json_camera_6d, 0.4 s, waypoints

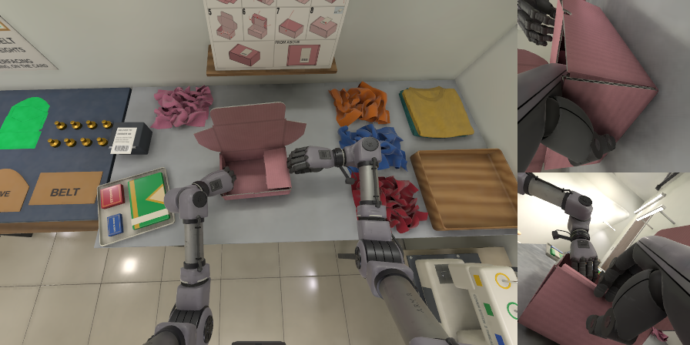R 126 -7 738, -68 30 67, -73 -20 -65, 22, tips 15 25 125, 22 60 123, 5 64 123, -13 69 121, -33 69 109. L -129 27 794, -4 -25 97, -98 18 1, 4, tips 12 -35 124, 21 -53 123, 5 -56 123, -12 -57 120, -30 -58 109. Base. Head 0 69. Camera 1571, 0 -36 -93
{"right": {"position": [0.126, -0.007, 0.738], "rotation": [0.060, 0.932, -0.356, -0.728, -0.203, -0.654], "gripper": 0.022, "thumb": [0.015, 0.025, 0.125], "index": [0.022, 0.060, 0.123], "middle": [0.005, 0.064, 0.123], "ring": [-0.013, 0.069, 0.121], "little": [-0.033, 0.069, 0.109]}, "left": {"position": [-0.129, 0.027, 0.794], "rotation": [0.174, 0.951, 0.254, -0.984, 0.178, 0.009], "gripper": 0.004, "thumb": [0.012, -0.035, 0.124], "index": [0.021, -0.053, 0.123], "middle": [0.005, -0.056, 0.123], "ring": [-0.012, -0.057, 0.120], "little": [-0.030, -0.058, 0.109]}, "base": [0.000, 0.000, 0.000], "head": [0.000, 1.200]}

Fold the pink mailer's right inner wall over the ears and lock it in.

{"right": {"position": [0.105, -0.007, 0.740], "rotation": [0.062, 0.931, -0.361, -0.792, -0.174, -0.586], "gripper": 0.050, "thumb": [0.015, 0.017, 0.125], "index": [0.024, 0.086, 0.126], "middle": [0.005, 0.083, 0.127], "ring": [-0.014, 0.076, 0.121], "little": [-0.034, 0.077, 0.109]}, "left": {"position": [-0.126, 0.028, 0.794], "rotation": [0.176, 0.950, 0.258, -0.984, 0.177, 0.018], "gripper": 0.000, "thumb": [0.019, -0.064, 0.111], "index": [0.020, -0.043, 0.119], "middle": [0.005, -0.054, 0.123], "ring": [-0.012, -0.056, 0.120], "little": [-0.031, -0.060, 0.109]}, "base": [0.000, 0.000, 0.000], "head": [-0.002, 1.200]}
